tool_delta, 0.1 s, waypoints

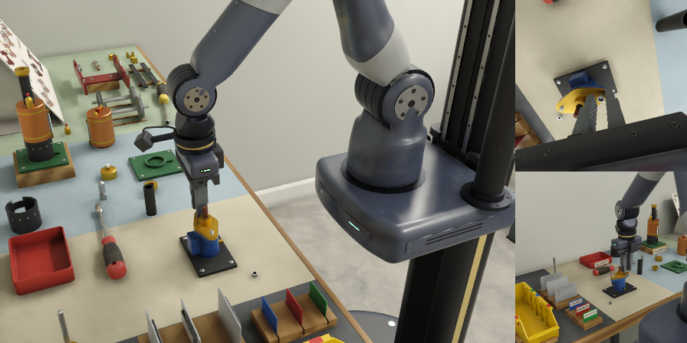R -103 573 818, 1 100 1, -37 0 93, 16. Base. Camera 1519, 0 52 85, 100 0 0

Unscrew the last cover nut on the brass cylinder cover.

R500500500501500530500 B500500500
